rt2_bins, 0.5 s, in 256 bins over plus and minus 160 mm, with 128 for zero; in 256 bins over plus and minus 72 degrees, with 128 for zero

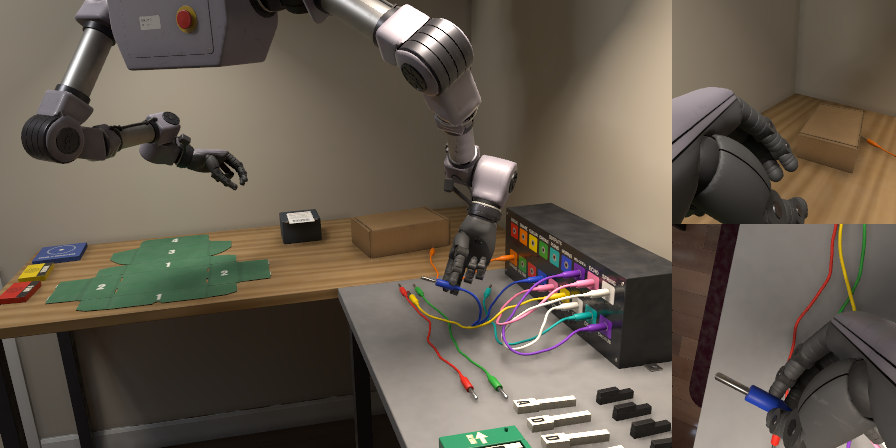R 12 -515 151, -88 -1 -47, 44 36 -82, 6, tips 15 39 122, 22 61 125, 5 59 124, -12 43 56, -28 40 51. L 258 131 253, 11 -66 -75, -97 8 -21, 22, tips 15 -28 124, 22 -65 125, 5 -66 125, -11 -40 66, -27 -38 59. Base. Camera -1009 -811 596, 85 44 -29, 44 -89 -6

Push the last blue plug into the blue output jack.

0 158 109 139 72 118 74 255 128 128 128 128 128 128 128 128 128 128 128 128 128 128 128 128 128 128 128 128 128 196 128 128 128 128 128 128 128 128 128 128 128 128 128 128 128 128 128 128
